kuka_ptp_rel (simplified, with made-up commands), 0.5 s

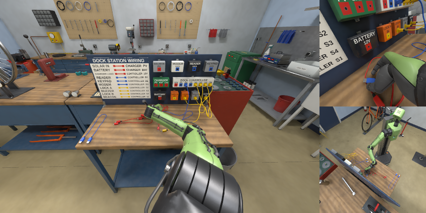R joints 7 56 85 -74 135, 496 -657 25, 66 -33 -67, -44 -90 2, 16, tips 15 25 124, 15 69 126, 7 43 74, -10 40 66. Torso joints 664. Base. Head -60 36. Camera 95 -76 556, 41 -70 -58, -86 -50 0

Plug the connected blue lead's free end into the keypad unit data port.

PTP_REL {A1 1.25, A2 -1.34, A3 -3.17, A4 2.83, A5 -1.53}
